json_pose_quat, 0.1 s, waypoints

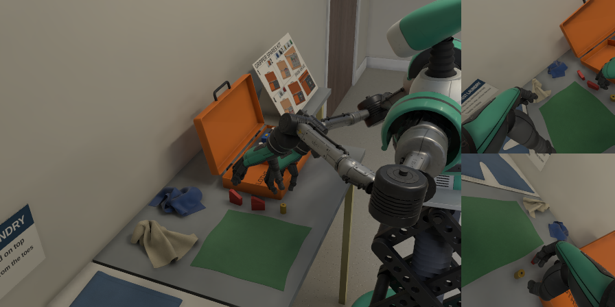R 434 76 888, 0 1 -100, 86 51 0, 35, tips 15 22 124, 23 72 126, 7 71 126, -10 40 66, -21 39 60. L 412 301 1062, 0 0 -100, -100 2 0, 96, tips 15 12 123, 21 -106 124, 4 -106 125, -13 -107 122, -28 -104 102. Base. Camera -42 1355 1838, 39 -77 -51, -91 -42 -6
{"right": {"position": [0.434, 0.076, 0.888], "rotation": [0.003, -0.494, -0.869, -0.002], "gripper": 0.035, "thumb": [0.015, 0.022, 0.124], "index": [0.023, 0.072, 0.126], "middle": [0.007, 0.071, 0.126], "ring": [-0.010, 0.040, 0.066], "little": [-0.021, 0.039, 0.060]}, "left": {"position": [0.412, 0.301, 1.062], "rotation": [0.001, 0.701, -0.713, 0.001], "gripper": 0.096, "thumb": [0.015, 0.012, 0.123], "index": [0.021, -0.106, 0.124], "middle": [0.004, -0.106, 0.125], "ring": [-0.013, -0.107, 0.122], "little": [-0.028, -0.104, 0.102]}, "base": [0.000, 0.000, 0.000]}

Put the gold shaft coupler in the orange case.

{"right": {"position": [0.431, 0.087, 0.876], "rotation": [0.002, -0.496, -0.868, -0.003], "thumb": [0.015, 0.022, 0.125], "little": [-0.021, 0.039, 0.059]}, "left": {"position": [0.412, 0.302, 1.062]}}
